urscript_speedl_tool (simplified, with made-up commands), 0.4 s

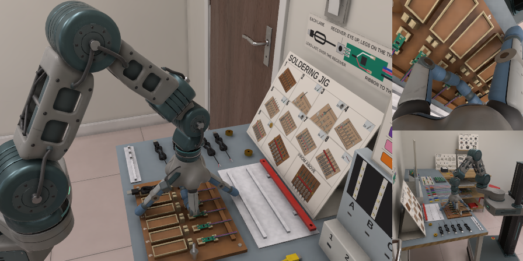R -34 646 661, -5 100 -2, -27 0 96, 0, tips 0 -8 128, 120 0 142, 0 9 128, -129 0 133. Base. Camera 1459, -1 53 85, 100 2 0

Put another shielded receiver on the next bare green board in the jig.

speedl(in_tool([0.001, 0.000, 0.010, 0.00, 0.00, 0.00]), a=5)
rq_move(255)
set_thumb([0.000, 0.000, 0.000])
set_index([0.000, 0.000, 0.000])
set_middle([0.000, 0.000, 0.000])
set_ring([0.000, 0.000, 0.000])
set_base([0.000, 0.000, 0.000])
